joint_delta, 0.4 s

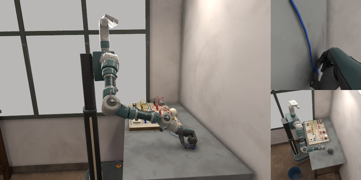R joints -14 45 6 82 5 -28 -6, 444 -582 801, 13 -68 -72, 98 18 1, 1, tips 18 35 106, 19 58 107, 6 43 71, -10 40 63, -21 39 57. Torso joints 788. Base. Camera -75 -1246 1323, 27 94 -22, 96 -28 -2

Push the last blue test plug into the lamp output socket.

R467527524554547466517499t502517491i503483491m500500495r500500496l500500497 B500500500
